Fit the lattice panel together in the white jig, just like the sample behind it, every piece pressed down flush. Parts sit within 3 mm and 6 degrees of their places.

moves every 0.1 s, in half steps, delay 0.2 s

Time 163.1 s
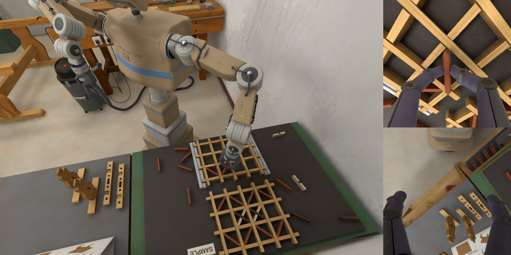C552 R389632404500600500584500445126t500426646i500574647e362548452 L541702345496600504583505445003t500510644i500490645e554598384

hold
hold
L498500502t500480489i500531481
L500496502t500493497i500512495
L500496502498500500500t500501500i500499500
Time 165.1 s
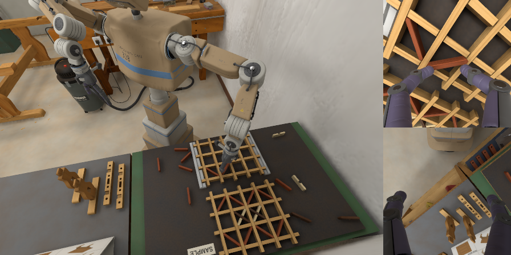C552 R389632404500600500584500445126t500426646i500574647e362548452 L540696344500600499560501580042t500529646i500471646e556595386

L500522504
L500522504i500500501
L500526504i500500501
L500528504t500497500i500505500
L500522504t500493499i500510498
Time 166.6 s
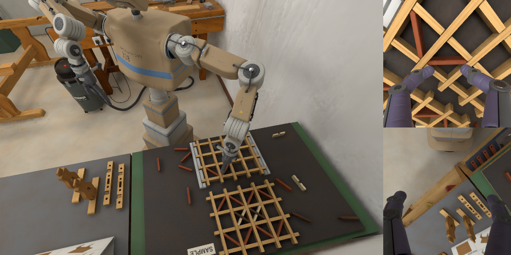C552 R389632404500600500584500445126t500426646i500574647e362548452 L540698344500600500555500583041t500529646i500472647e555596386

L446490470500530500500t500496500i500505500
L423494454498540498500t500497500i500505500
L406496442500546498500t500492498i500510497
L399496438500548498500t500498500i500502500
L395496436500550500500t500493498i500512496
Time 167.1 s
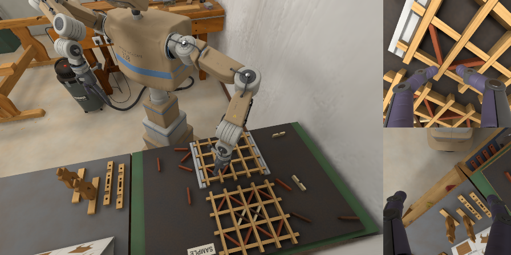C552 R389632404500600500584500445126t500426646i500574647e362548452 L527696335500600499574500567024t500520646i500480646e546602376

L395500436500550500500t500502501i500497501
L402508442498548498500
L414518449498544498500
L437518463498534500500i500497501
L462512477498522500500
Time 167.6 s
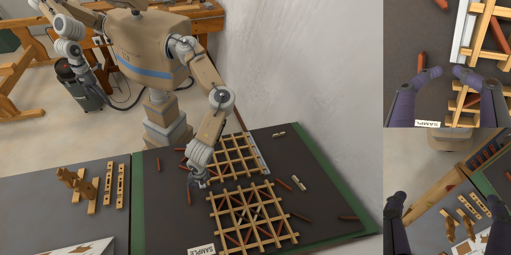C552 R389632404500600500584500445126t500426646i500574647e362548452 L500698318500600500596500528019t500518646i500483646e518608362

L483506491498512500500
hold
hold
hold
hold
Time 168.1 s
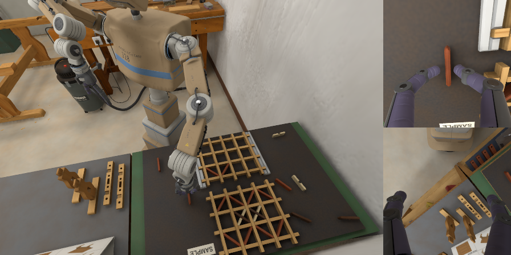C552 R389632404500600500584500445126t500426646i500574647e362548452 L493701313500600500599500514022t500519646i500481646e508610360

hold
L501496508
hold
hold
hold
L500514506t500496500i500504500
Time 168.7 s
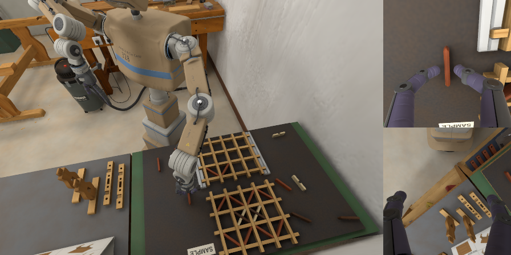C552 R389632404500600500584500445126t500426646i500574647e362548452 L493701313500600500599500514022t500519646i500481646e509610360

L500530506
L500522506t500496500i500504500
L500504506t500496500i500504500
Lt500496500i500504500
L500496506t500496500i500504500
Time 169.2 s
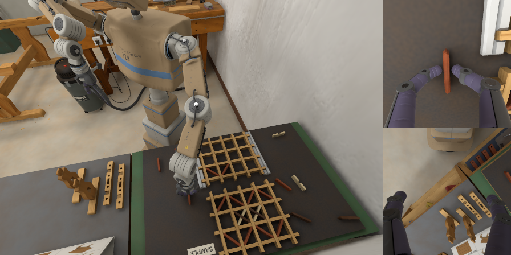C552 R389632404500600500584500445126t500426646i500574647e362548452 L493706314500600500599500514014t500515646i500485646e507612360

Lt500496500i500504500
L500494506t500496498i500507497
L500486506t500485492i500523488
L500476506t500476485i500536476
L500462506t500473483i500539473
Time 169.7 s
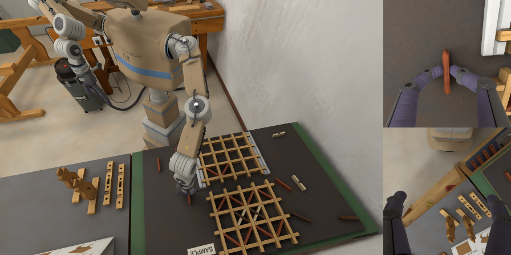C552 R389632404500600500584500445126t500426646i500574647e362548452 L493706314500600500599500514006t500511646i500488646e507612360

L501454508t500474484
L511452513500494500500
L528458522500486498500e544472505
L557472539500476500500e573480516
L582488553500468500500
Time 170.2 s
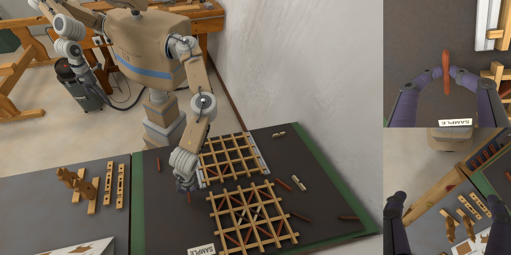C552 R389632404500600500584500445126t500426646i500574647e362548452 L495696315500600500598500517003t500509644i500489645e516606361

L601496562500462500500
L607496567502460500500
L609496567502458502500
L607496567500458502500
L607494567500460500500
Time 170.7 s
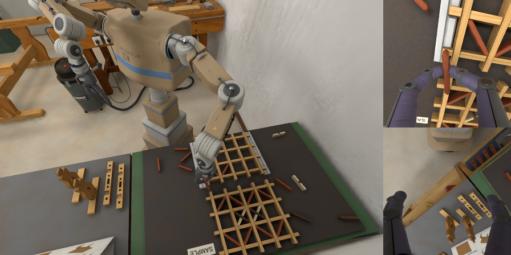C552 R390632404500600500584500445126t500426646i500574647e362548452 L516694327501600500590499544003t500509644i500489645e538603370

L609496567500460500500
L605502562500460500500
L592508557500464500500
L567512541500472500500
L540512525500482500500
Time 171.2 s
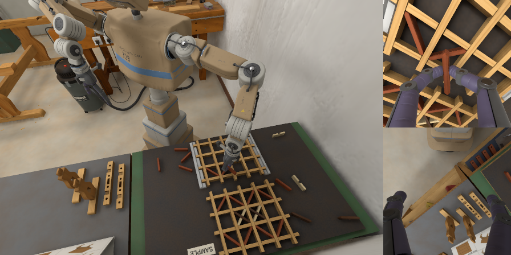C552 R389632404500600500584500445126t500426646i500574647e362548452 L547695344501600500565500576003t500509644i500489645e558593389

L519506514500492500500
hold
hold
hold
hold
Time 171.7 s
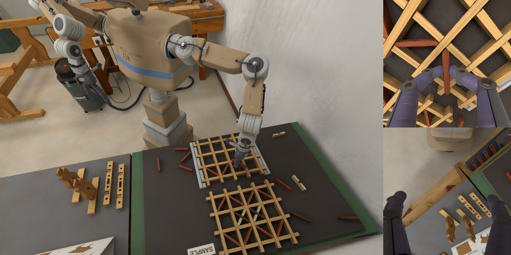C552 R389632404500600500584500445126t500426646i500574647e362548452 L555698349501600500556500583003t500509644i500489645e559592391

hold
L498498500
hold
L498496502
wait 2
L502502502499500508500
L504508502499498514500
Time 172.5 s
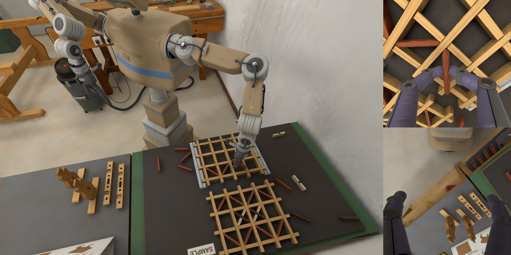C552 R389632404500600500584500445126t500426646i500574647e362548452 L555698349501600500556500583003t500509644i500489645e559592391

L504510502499500512500
L502508502
L502506502
L502504502
L500508502496500494500
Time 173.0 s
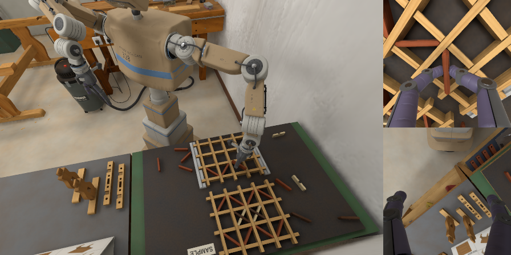C552 R389632404500600500584500445126t500426646i500574647e362548452 L556700348493600500555504583003t500509644i500489645e559593390

L498512504493500491500
L498508504494498494500
hold
hold
L500500502t500481490i500531482
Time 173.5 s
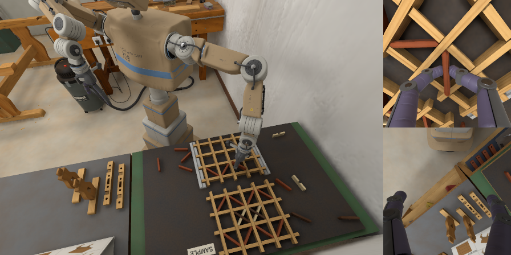C552 R389632404500600500584500445126t500426646i500574647e362548452 L556702349498600497555504583003t500509644i500489645e559593391

L500496502t500493497i500512495
Lt500501500i500499500
L500494502500502500500t500503500i500497500
L500480502498512500500t500505500i500496500
L500466502498528498500t500518500i500484500
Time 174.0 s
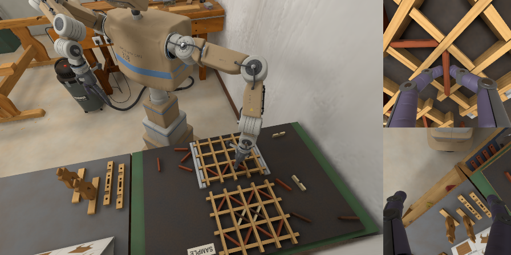C552 R389632404500600500584500445126t500426646i500574647e362548452 L556702349498600497555504583005t500510645i500488646e559593391

L500466502500554498500t500518501
L500474502500576496500t500512501i500488501
L502486500500588496500t500504501
L502494500500594496500
L502498498500596496500
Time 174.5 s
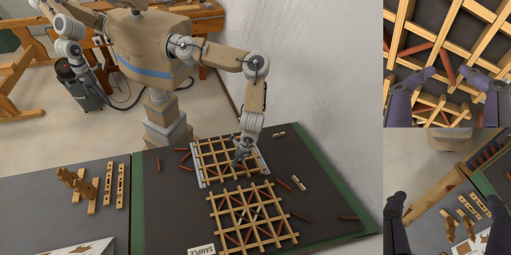C552 R389632404500600500584500445126t500426646i500574647e362548452 L556697348498600497581503558039t500529645i500473646e560590393

L502496500500592496500
L502496500502590496500
L502498500502584496500
L500502500500564498500
L500504502500542500500
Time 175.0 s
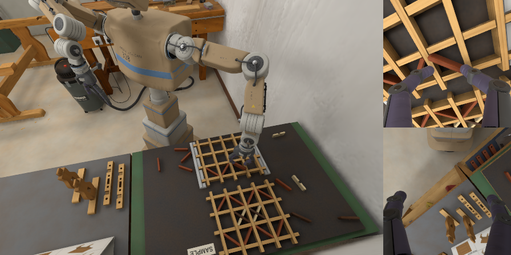C552 R389632404500600500584500445126t500426646i500574647e362548452 L557696347500600499597500476042t500529646i500471647e559591391

L500510502500522500500
L500516504
L500520504
L500522504
L500526504
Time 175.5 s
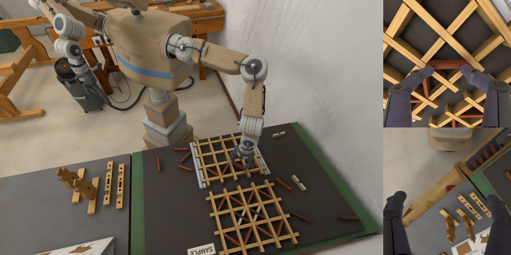C552 R389632404500600500584500445126t500426646i500574647e362548452 L557699347500600500583500445041t500529646i500471647e558592389

L500526504
hold
L500508504
L500486504
L500464504t500501501
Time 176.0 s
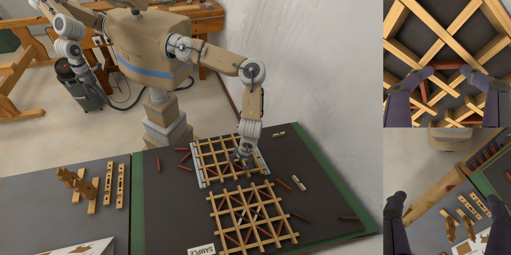C552 R389632404500600500584500445126t500426646i500574647e362548451 L557702347500600500583500445042t500529646i500471646e557595388

L500462504
Lt500500499
Lt500499500
hold
L496496502t500495500i500506500
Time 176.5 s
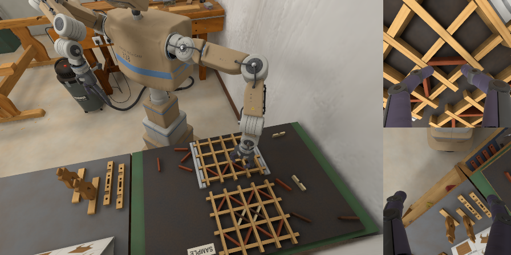C552 R389632404500600500584500445126t500426646i500574647e362548452 L557698347500600500583500445043t500530646i500471647e558591390

L484492503500496500500t500497499i500505499
L463488505500492500500t500487496i500520494
L431490507500484500500t500495500i500505500
L401494506500476500500i500502501
L379496505500472500500t500502501i500498502
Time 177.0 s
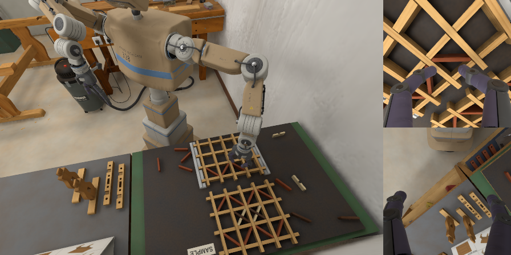C552 R389632404500600500584500445126t500426646i500574647e362548452 L552696347501600500586500449022t500521644i500482644e558591390

L365496505500472500500t500489496i500517494
L365496505500472502500t500498501i500500501
L367498506500472502500t500494499i500508498
L365498505500470500500t500505502i500491503
L365498507502470500500t500503501e422548440
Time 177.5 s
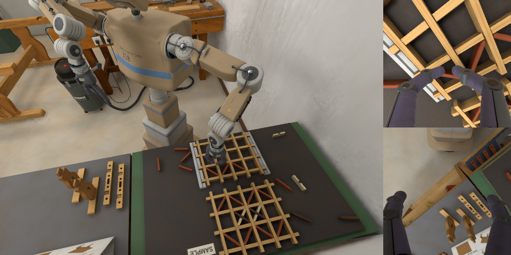C552 R389632404500600500584500445126t500426646i500574647e362548452 L522696348500600500595499469008t500515644i500490643e553599383

L363496507502470500500e411532437
L363496507500472500500e399514436
L365496507500472500500e390500441
L365498505500470502500e378488446
L377508506500472500500e383488461
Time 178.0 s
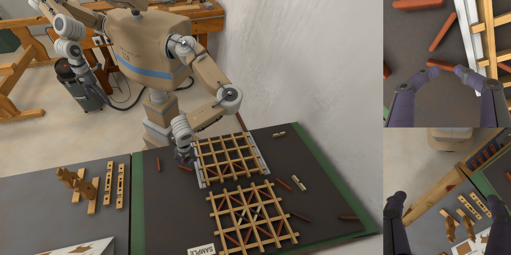C552 R389632404500600500584500445126t500426646i500574647e362548452 L482696350500600500600500497021t500519646i500481646e525608364

L389518505500474500500e388498475
L417518506500480502500e417510489
L450514504500486502500e450512498
L478506504
hold
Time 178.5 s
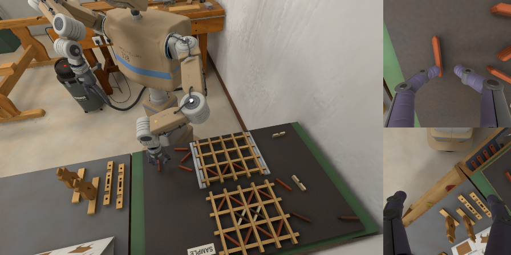C552 R389632404500600500584500445126t500426646i500574647e362548452 L456700350501600500598499518021t500519646i500481646e503608359

hold
hold
L500518502t500495500i500504500
L500534502498500500500
L500526504t500495500i500504500
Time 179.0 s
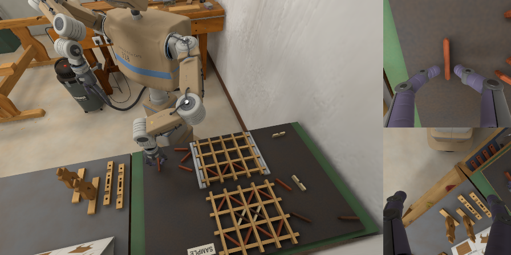C552 R389632404500600500584500445126t500426646i500574647e362548452 L453701350500600500598500521021t500519646i500481646e500609359

L502506502t500495500i500504500
Lt500495500i500504500
Lt500495500i500504500
Lt500499500i500501500
Lt500490495i500516493
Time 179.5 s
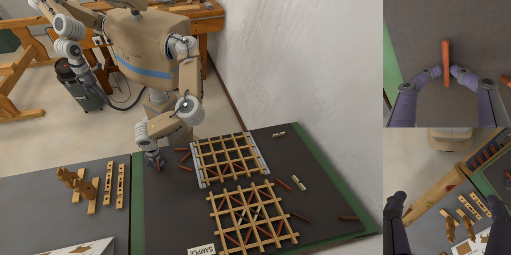C552 R389632404500600500584500445126t500426646i500574647e362548452 L453706350500600500598500521009t500512646i500486646e499611359

L500488504t500479488i500531482
L500476504t500472482i500541472
L498464504i500539473
L498456504i500540473e496472494
L500454502t500474484e495460492
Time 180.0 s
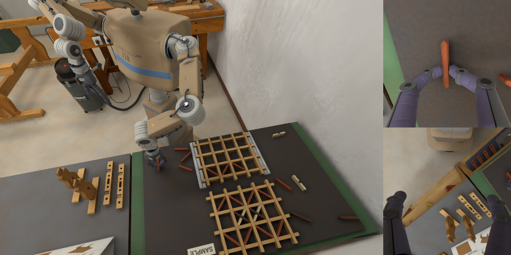C552 R389632404500600500584500445126t500426646i500574647e362548452 L453704350500600499598500521003t500509645i500489646e500610359

L502458502500500498500e496462494
L500472504e492474495
L500488504e492490497
Le496502500
hold
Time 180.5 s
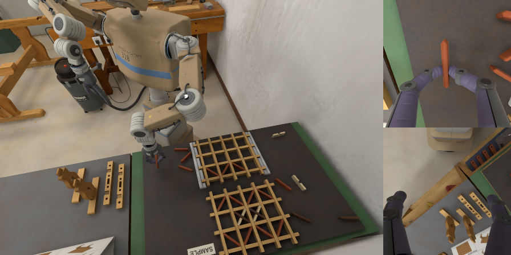C552 R389632404500600500584500445126t500426646i500574647e362548452 L453694351500600499598500521003t500508645i500489646e500602357

hold
hold
hold
B497502500
B490506500
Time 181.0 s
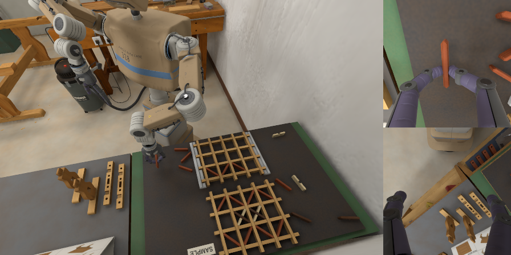C552 R389632404500600500584500445126t500426646i500574647e362548452 L453694350501600499598500521003t500508645i500489646e500602358

B479513499
B468519498
B459525498
B454528498
B450530498
